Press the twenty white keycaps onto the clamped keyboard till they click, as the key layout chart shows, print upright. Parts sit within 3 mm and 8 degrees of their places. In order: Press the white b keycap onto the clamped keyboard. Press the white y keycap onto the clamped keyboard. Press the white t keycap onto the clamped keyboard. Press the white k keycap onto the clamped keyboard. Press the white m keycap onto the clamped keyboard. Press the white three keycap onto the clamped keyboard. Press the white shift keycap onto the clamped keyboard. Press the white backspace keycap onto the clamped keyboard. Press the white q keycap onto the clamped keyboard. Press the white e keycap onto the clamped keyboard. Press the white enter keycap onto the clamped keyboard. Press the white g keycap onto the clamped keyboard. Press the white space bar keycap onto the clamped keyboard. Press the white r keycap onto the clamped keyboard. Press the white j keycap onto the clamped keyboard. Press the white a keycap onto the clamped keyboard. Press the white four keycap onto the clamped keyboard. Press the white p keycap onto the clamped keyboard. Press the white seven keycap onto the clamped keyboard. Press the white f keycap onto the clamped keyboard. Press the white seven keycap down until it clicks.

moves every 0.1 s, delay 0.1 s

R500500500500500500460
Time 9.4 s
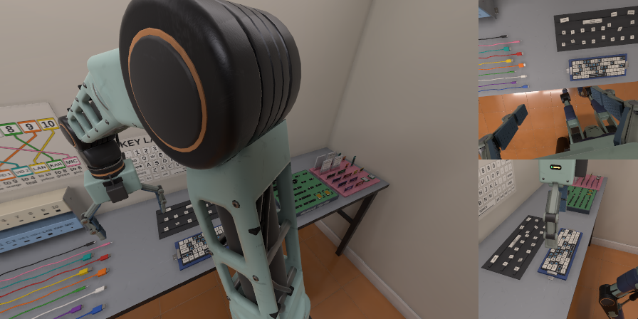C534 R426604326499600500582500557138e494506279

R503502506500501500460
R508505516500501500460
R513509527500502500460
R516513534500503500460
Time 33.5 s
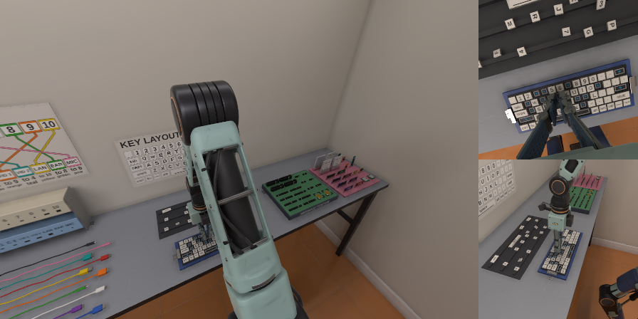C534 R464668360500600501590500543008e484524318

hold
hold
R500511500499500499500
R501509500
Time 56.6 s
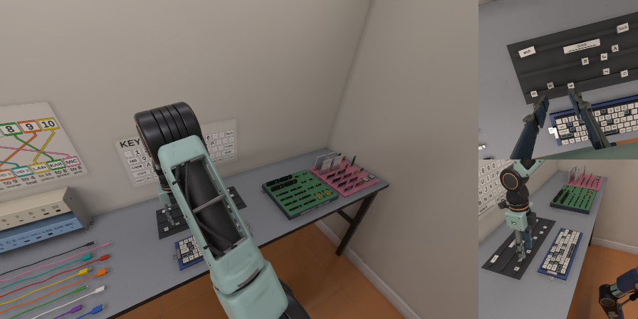C534 R431659376501600499589500547048e467535319

R463504532501498501500
R464506532501498501500
R470507526
R478506520501499501500
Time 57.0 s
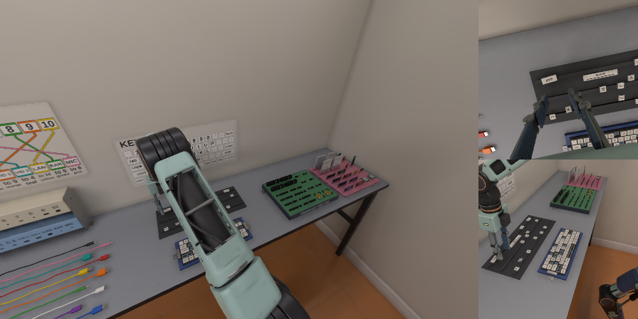C534 R414660390501600499587500549048e459551327

R488504511
R496502504
hold
hold
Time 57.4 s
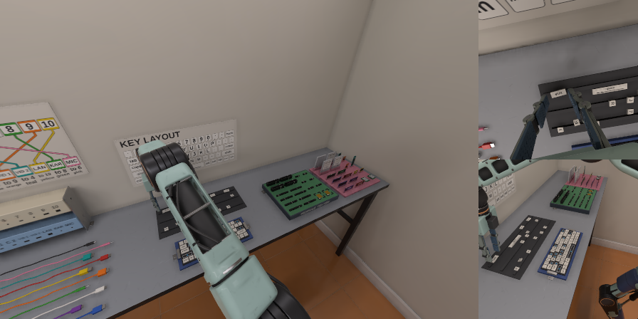C534 R408662396500600500587500550048e456560330

R501507499500499500500
R501513499
R501514500
R500511500
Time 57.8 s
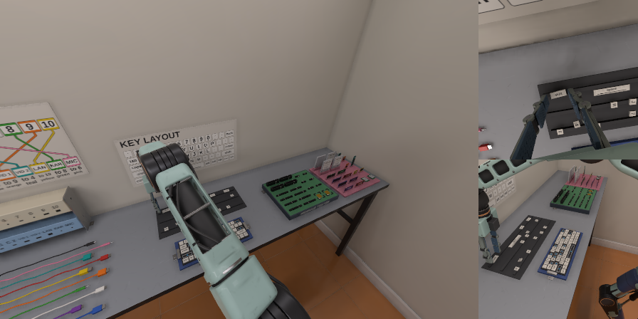C534 R409664396500600500586500551048e456561331

R500507500
hold
hold
R500500500500500500487
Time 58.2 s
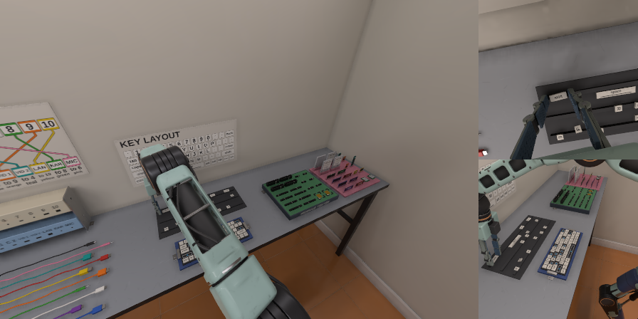C534 R409668396500600500586500551048e456563331

hold
hold
hold
R500499500
